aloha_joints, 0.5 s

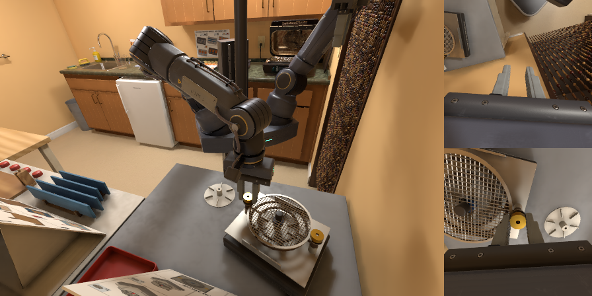R joints 12 45 34 83 -47 70 -108, 536 -160 136, 0 0 -100, -58 -81 0, 24. L joints 25 14 73 77 -29 113 79, 354 158 453, 0 0 -100, -61 79 0, 24. Torso joints 569. Base. Camera 884 -286 539, -82 15 -56, 22 97 -6
[0.440, 0.249, 1.280, 1.338, -0.507, 1.971, 1.372, 0.22, 0.218, 0.794, 0.598, 1.456, -0.816, 1.228, -1.893, 0.22, 0.569, 0.000, 0.000, 0.000]

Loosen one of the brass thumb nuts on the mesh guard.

[0.439, 0.249, 1.280, 1.338, -0.507, 1.972, 1.373, 0.22, 0.222, 0.794, 0.600, 1.458, -0.812, 1.221, -1.898, 0.36, 0.569, 0.000, 0.000, 0.000]
